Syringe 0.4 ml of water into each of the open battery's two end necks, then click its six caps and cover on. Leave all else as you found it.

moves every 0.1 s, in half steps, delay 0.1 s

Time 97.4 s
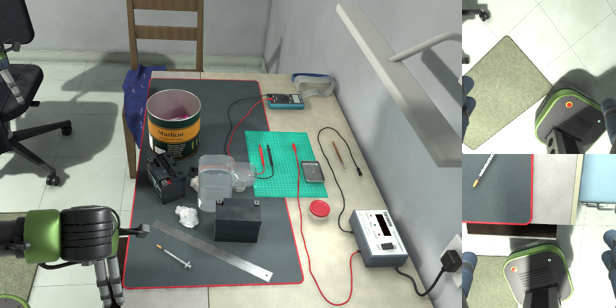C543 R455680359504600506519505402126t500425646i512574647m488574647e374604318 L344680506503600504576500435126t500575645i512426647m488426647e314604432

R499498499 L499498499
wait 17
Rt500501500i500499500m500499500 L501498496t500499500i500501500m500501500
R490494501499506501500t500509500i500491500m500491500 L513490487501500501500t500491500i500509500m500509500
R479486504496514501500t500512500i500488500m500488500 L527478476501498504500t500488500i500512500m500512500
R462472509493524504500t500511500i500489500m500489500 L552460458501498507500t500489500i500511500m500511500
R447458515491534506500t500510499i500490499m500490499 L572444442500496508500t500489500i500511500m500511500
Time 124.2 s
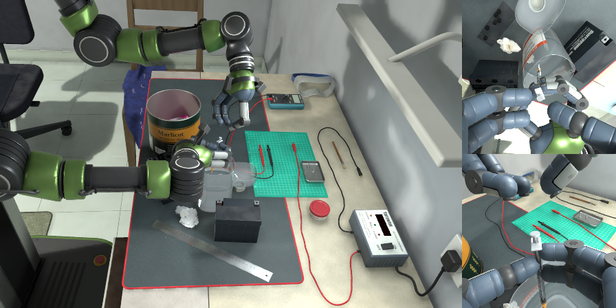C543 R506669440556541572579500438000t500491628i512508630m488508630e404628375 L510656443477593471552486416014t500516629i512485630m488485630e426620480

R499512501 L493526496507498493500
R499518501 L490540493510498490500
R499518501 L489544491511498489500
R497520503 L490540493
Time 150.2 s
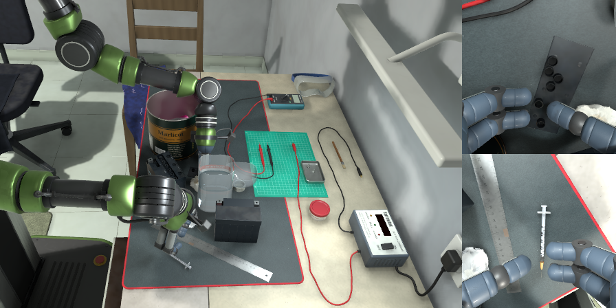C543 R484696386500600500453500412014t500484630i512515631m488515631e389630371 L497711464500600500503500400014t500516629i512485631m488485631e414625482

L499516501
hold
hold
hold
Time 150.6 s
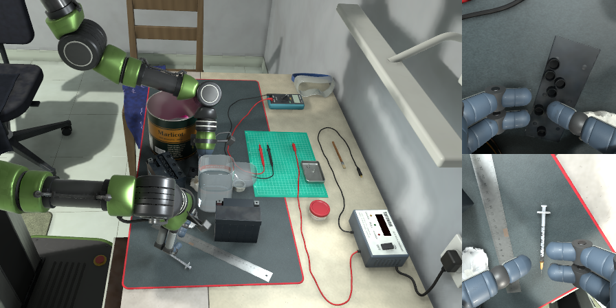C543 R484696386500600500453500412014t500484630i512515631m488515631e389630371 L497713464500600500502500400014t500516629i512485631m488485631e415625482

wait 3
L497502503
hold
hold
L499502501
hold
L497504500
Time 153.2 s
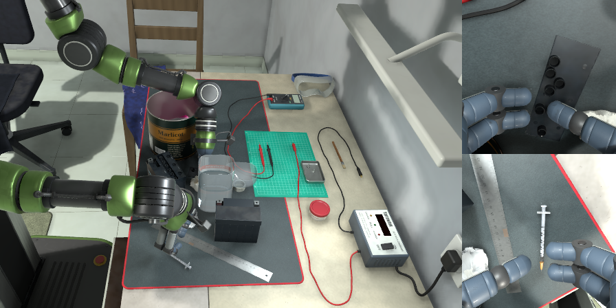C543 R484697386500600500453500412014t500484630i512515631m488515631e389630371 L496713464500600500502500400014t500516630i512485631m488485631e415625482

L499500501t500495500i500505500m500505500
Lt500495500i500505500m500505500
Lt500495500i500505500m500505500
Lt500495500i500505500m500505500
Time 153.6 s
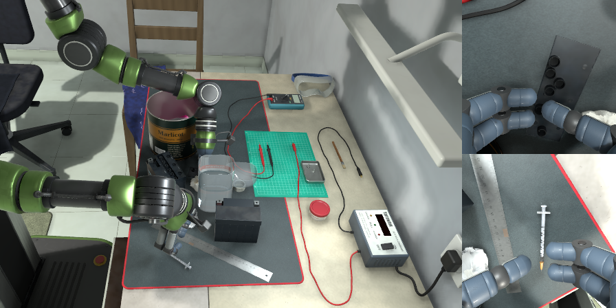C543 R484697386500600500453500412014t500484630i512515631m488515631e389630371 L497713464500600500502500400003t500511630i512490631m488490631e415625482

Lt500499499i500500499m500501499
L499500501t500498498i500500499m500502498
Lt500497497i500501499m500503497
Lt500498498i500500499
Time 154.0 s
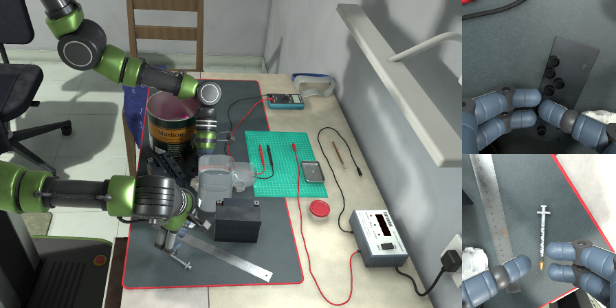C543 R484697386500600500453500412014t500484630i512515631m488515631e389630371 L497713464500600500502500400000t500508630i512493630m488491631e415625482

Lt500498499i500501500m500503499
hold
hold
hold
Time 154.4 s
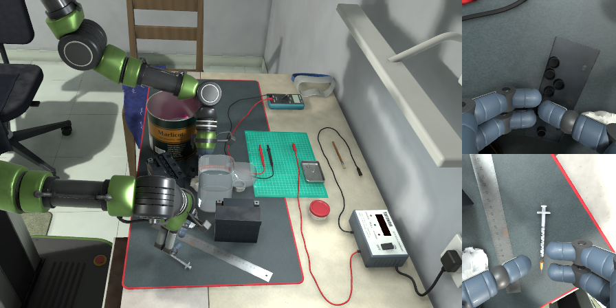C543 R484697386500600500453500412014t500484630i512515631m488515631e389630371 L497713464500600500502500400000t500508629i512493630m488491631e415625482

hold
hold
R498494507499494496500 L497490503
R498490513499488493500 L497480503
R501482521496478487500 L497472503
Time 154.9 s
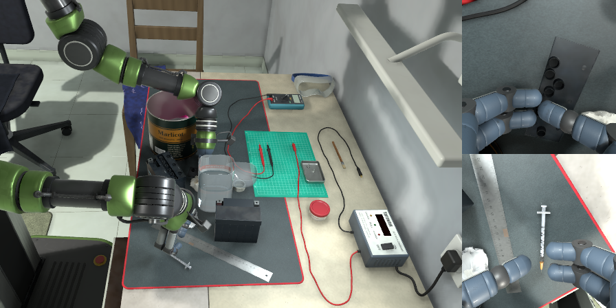C543 R484696386501600500454500411014t500484630i512515631m488515631e389630371 L497713464500600500502500400000t500508629i512494630m488491631e415625482

R502476528496470482500 L497464500
R504472535495464477500 L496452499496498499500
R504470538493460476500 L496442496490496501500
R505468540492458474500 L493444493479492504500
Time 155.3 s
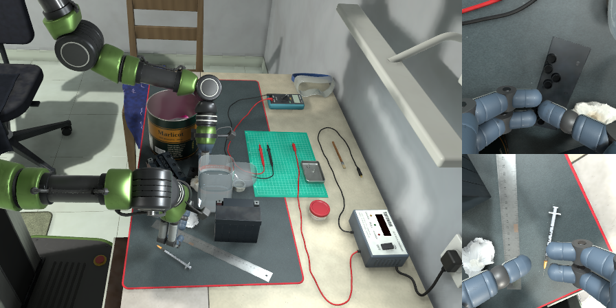C543 R485693390509600498467502406014t500484630i512515631m488515631e387630372 L497708464500600500503500400000t500508629i512494630m488491631e413626482

R505468540493458473500 L493452487467488504500
R505468540493458473500 L493460487459486504500
R505468540493458473500 L493464484455484505500
R505468540493458473500 L496460487453484503500
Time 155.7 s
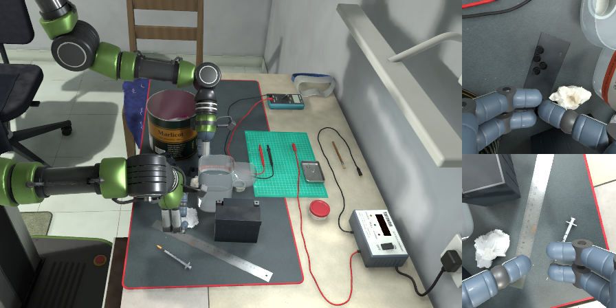C543 R486688396524597498489501401014t500484630i512515631m488515631e384630372 L496700461499599485508485401000t500508629i512494630m488491631e410626483

R504470538495458472500 L500458489453484503500
R504470538496460470500 L502452493453484501500
R504470538496460470500 L504448496453484498500
R505470540496460470500 L506444500453484498500t500499500m500504498
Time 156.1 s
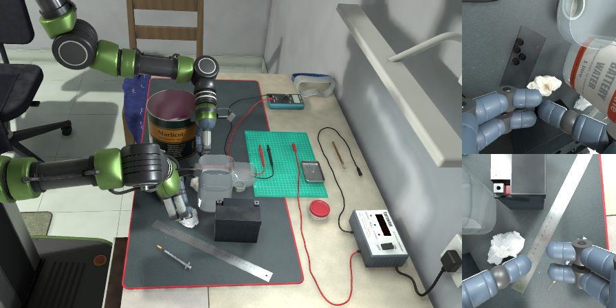C543 R488683402539592502512498401014t500484630i512515631m488515631e382630371 L496693459500592461517462409000t500508629i512494630m488491631e409627486

R505470540498460469500 L507442504453484495500
R504472538498460469500 L508438509453484495500
R504474538496460470500 L508436514453484492500
R504474538498460469500 L508432520453484492500
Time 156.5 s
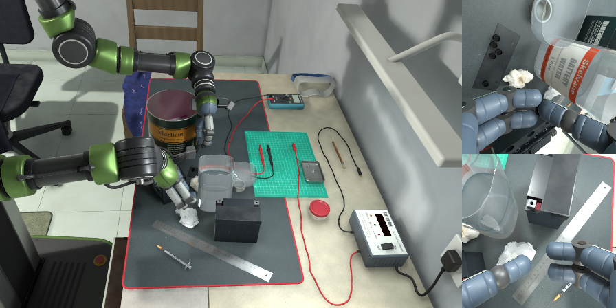C543 R489679408552585511532492406014t500484630i512515631m488515631e380630371 L497684458506579439523440424000t500508630i512494630m488492631e408627487

R506474538498460469500 L508430526455482491500
R505474537499460467500 L508426531453482489500
R508474537499462467500 L508424537455482488500
R505476537499462467500 L508424543455484485500
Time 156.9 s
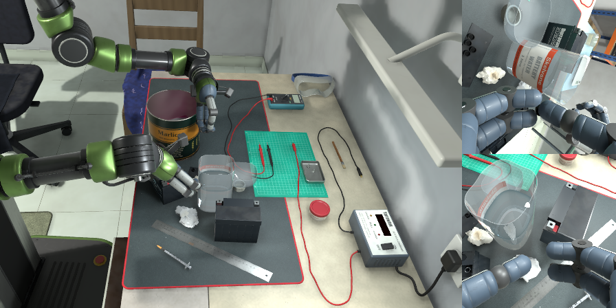C543 R490674414562575522550484415014t500484630i512515631m488515631e379630371 L499672461516561423526422443000t500508630i512494630m488492631e406627489

R506476538501462466500 L506424547455484485500
R506478538501462466500 L503424550458484485500
R506478538501462466500 L502428551461484485500
R508478537501462466500 L501440544468486487500
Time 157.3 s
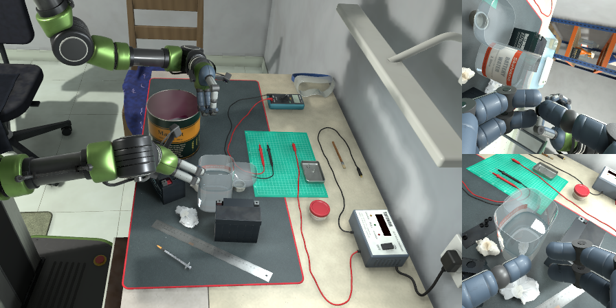C543 R492670420569563536563474427014t500484630i512515631m488515631e379630371 L501659467527540412524409466000t500508630i512494630m488492631e405627491

R507478535501462466500 L499454537475488488500
R507480535501464466500 L500470523
R508480537502464465500 L498484513490496496500
R506482538503464463500
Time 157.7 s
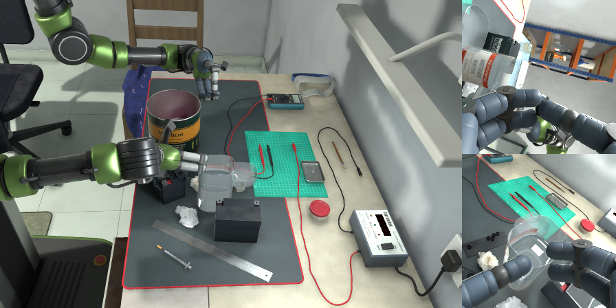C543 R493667425570550551571461441014t500484630i512515631m488515631e381630371 L502651473535524410520404482000t500508630i512494630m488492631e403628492

R509482538503464463500
R508484537503466463500
R508484537505466465500
R508484537505466465500
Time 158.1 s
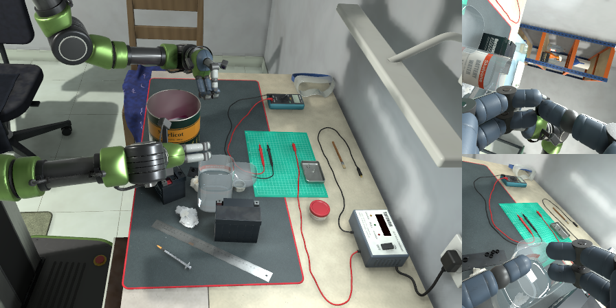C543 R495663432567535565572448454014t500484630i512515631m488515631e384630372 L502650474536522409519403484000t500508630i512494630m488492631e403628492

R509484538503464463500
R509484538503466463500
R509484538505466462500
R509486538505468462500
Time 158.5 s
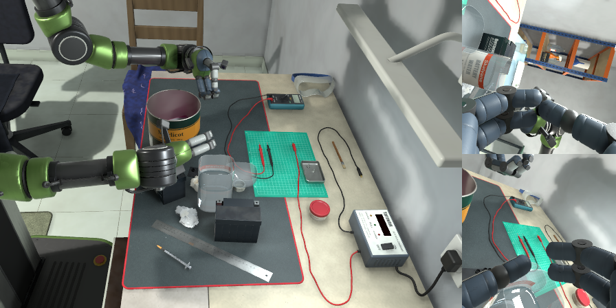C543 R496661438559521578568435466014t500484630i512515631m488515631e390630373 L502650474536522409519403484000t500508630i512494630m488492631e403628492

R509486538506468460500
R509488538508468462500
R509488538508468462500
R511488540508468462500
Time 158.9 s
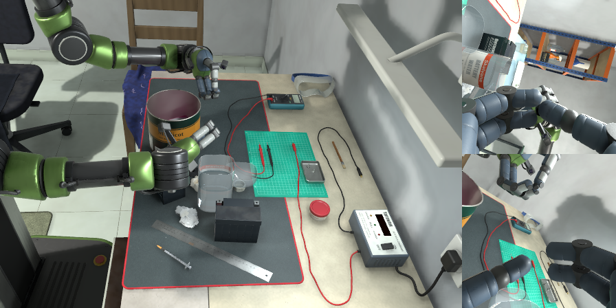C543 R498658444547506588558423474014t500484630i512515631m488515631e397629374 L502650474536522409519403484000t500508630i512494630m488492631e403628492

R511488540506468460500
R509488541506470460500 Lt500497498
R509488541506470460500
R511488540509470461500
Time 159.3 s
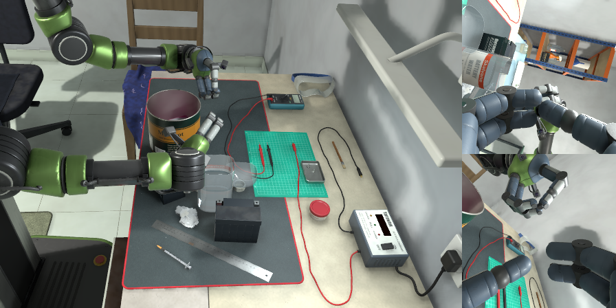C543 R500656450531494595545413480014t500484630i512515631m488515631e406627376 L502650474536522409519403484000t500508630i512494630m488492631e403628492

R511488540509472461500
R511488540509472461500
R511488540511472459500
R509490538509472458500
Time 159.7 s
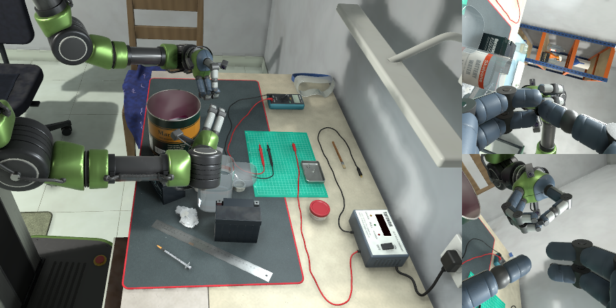C543 R501654456514484598528406481014t500484630i512515631m488515631e416624379 L502650474536522409519403484000t500508630i512494630m488491631e403628492

R509490538509472461500
R508490537508476465500
R505488537506480469500
R501488544505486479500
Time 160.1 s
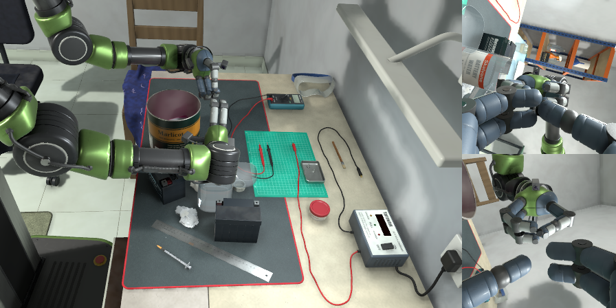C543 R503653462494478597510403478014t500484630i512515631m488515631e428617384 L502650474536522409519403484000t500508630i512494630m488491631e403628492

R496488548 L497500503
R495490538
hold
hold
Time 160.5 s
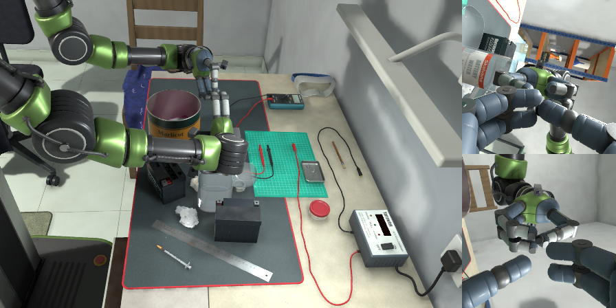C543 R503651468486476596503403476014t500484630i512515631m488515631e434613387 L502650474536522409519403484000t500508630i512494630m488491631e403628492

hold
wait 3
R496498501
R493498501
hold
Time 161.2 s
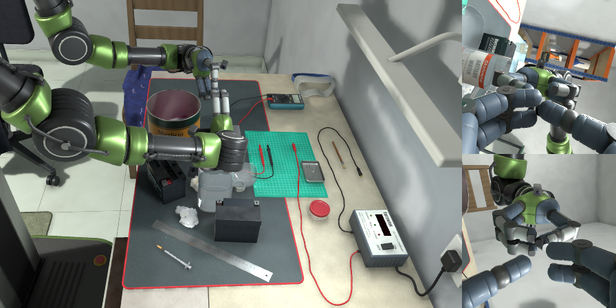C543 R503651469486476596503403476014t500484630i512515631m488515631e434613388 L502650474536522409519403484000t500508630i512494630m488491631e403628492

hold
R496498501
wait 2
R500496483 L499500501498502507500
R503492469 L497502500497506511500
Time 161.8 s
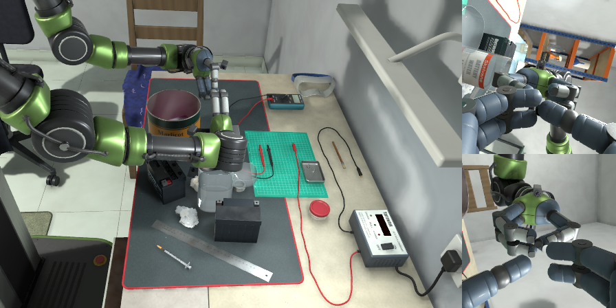C543 R503650469486476596503403476014t500484630i512515631m488515631e433614388 L502650474536522409519403484000t500508630i512494630m488491631e403628492

R510490465501504510500 L497504500495510518500
R515490472503510520500 L496504501494512523500
R522490482505516531500 L496504501493512527500
R524490493506520538500 L496504501493512527500
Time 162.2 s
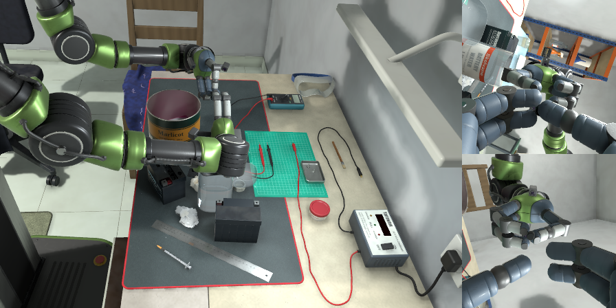C543 R505649464489475596506403476014t500484630i512515631m488515631e433614386 L501651473530523408526405485000t500508630i512494630m488491631e405627492

R527490499506520541500 L496506501493512527500
R528490500508522543500 L497506500493512527500
R528490500506522544500 L497506500493514527500
R528492500508522545500 L497506500493514527500
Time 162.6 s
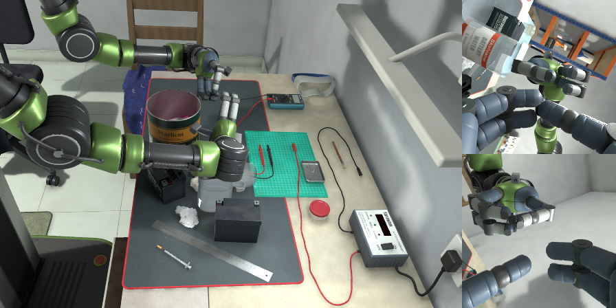C543 R510648463505472596524407471014t500484630i512515631m488515631e432615385 L501651473521523405539409487000t500508630i512494630m488491631e408626494

R525494500508522545500 L496504501493514527500
R525496500508522545500 L496504501494512528500
R525498500508520545500 L494506500494512528500
R525498498509518547500 L494506500492512530500
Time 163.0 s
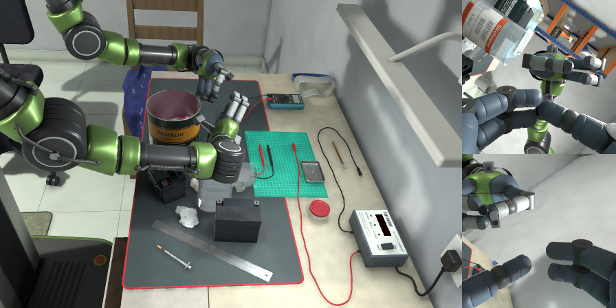C543 R515647463524472593542417464014t500484630i512515631m488515631e430616384 L501652473510521403551415487000t500508630i512494630m488491631e412625495

R523502498509516547500 L497506500491512528500
R521504496509516547500 L497506500493514527500
R518506496509516547500 L497506500493514527500
R518508496509516547500 L494504500493514527500
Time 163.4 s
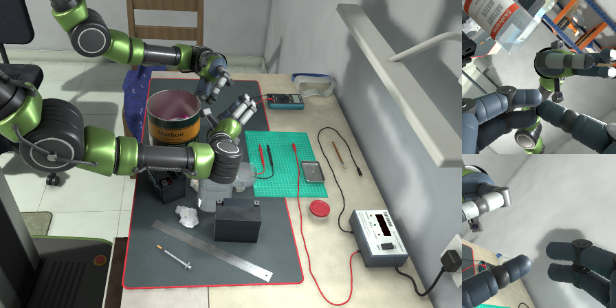C543 R520647462540475588558432455014t500484630i512515631m488515631e429617384 L500653473500518402563424487000t500508630i512494630m488491631e415623497

R517508495509516547500 L494506500493512527500
R514508495509516547500 L496504499493512527500
R514510495511514548500 L496506499494512525500
R511512495511514548500 L497504500495510521500
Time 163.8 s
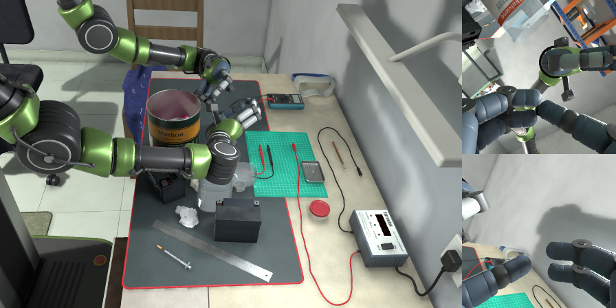C543 R523649461553483583569451447014t500484630i512515631m488515631e427618384 L499654472491513401573433485000t500508630i512494630m488491631e419621498

R510512496511512548500 L496502501497506514500
R507514496512510547500
R504514496512510547500
R501516496512510547500
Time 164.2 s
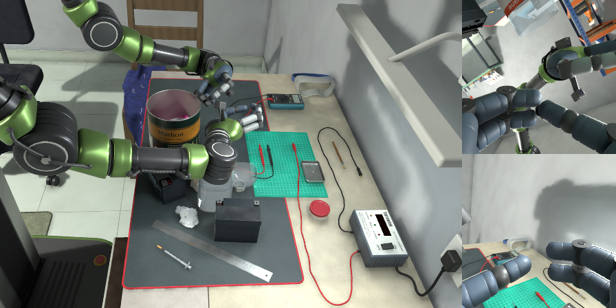C543 R526651460561494579575473440014t500484630i512515631m488515631e426619384 L499655472486509401578440483000t500508630i512494630m488491631e422620499

R500516497511510548500
R499516499512508550500
R496516499513508548500
R496516499513508548500
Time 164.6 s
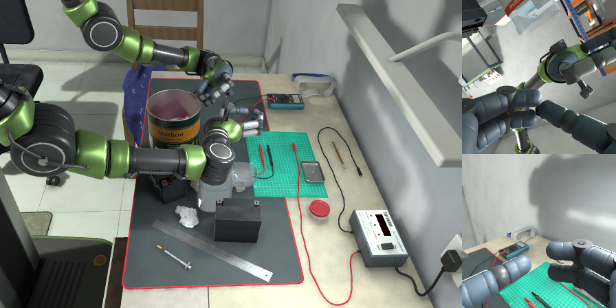C543 R527654459565506575576498435014t500484630i512515631m488515631e425619384 L499655472486509401578440483000t500508630i512494630m488491631e422620499

R493516498512508547500
R492514500512506547500
R487514501513504548500
R486514503513504548500
